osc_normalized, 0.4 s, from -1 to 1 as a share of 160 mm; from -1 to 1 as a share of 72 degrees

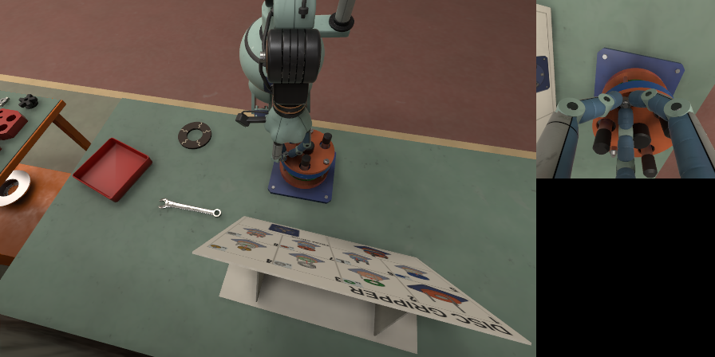R 470 -13 122, 0 0 -100, -86 52 0, 10, tips 0 -13 146, 11 6 146, -11 7 146. Base. Camera 806 -47 614, -48 -2 -88, 1 100 -2

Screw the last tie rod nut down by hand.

[-0.002, -0.001, 0.000, -0.007, 0.001, -0.622, 1.00, 0.000, 0.000, 0.000, 0.000, 0.000, 0.000, 0.000, 0.000, 0.000, 0.000, 0.000, 0.000]
